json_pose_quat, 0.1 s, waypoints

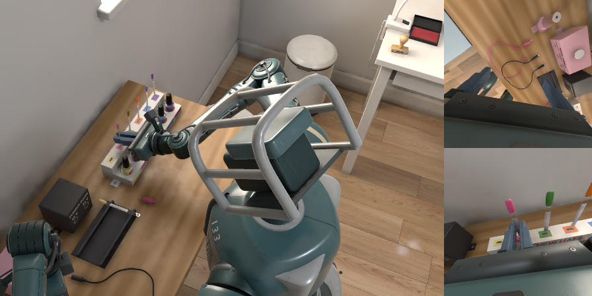R 532 -277 91, 94 -4 -34, -4 -100 0, 9. L 389 228 244, -1 -1 -100, 71 -70 0, 110. Base. Camera -20 518 1234, 19 -60 -78, -94 -35 5
{"right": {"position": [0.532, -0.277, 0.091], "rotation": [0.013, 0.818, -0.016, 0.575], "gripper": 0.009}, "left": {"position": [0.389, 0.228, 0.244], "rotation": [0.001, 0.922, 0.387, -0.004], "gripper": 0.110}, "base": [0.000, 0.000, 0.000]}

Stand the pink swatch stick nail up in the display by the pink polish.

{"right": {"gripper": 0.021}}
